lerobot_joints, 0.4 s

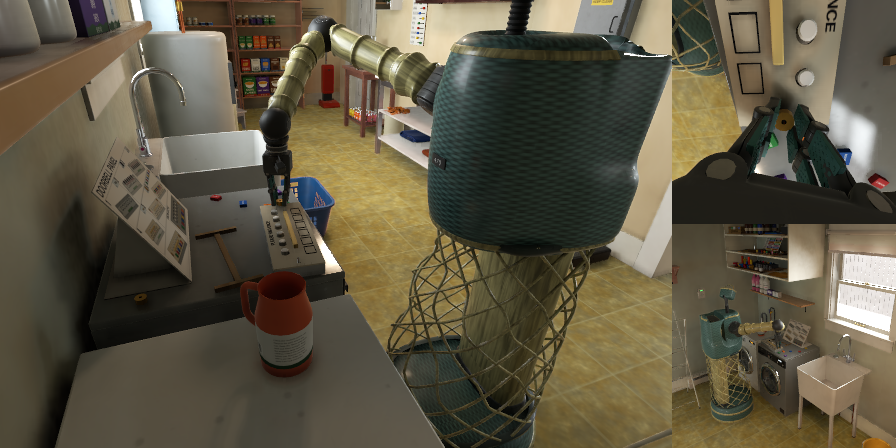R joints 126 61 37 129 91 64 171, 552 -308 62, 0 0 -100, 94 -35 0, 21. Torso joints 669. Base. Camera 718 813 573, -26 -84 -47, -96 29 1
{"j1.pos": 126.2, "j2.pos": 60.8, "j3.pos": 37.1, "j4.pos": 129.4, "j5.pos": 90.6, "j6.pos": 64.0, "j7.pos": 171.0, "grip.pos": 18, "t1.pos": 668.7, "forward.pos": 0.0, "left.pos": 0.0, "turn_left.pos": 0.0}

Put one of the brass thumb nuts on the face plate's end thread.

{"j1.pos": 125.5, "j2.pos": 60.9, "j3.pos": 37.9, "j4.pos": 129.4, "j5.pos": 90.4, "j6.pos": 64.9, "j7.pos": 164.8, "grip.pos": 29, "t1.pos": 668.7, "forward.pos": 0.0, "left.pos": 0.0, "turn_left.pos": 0.0}
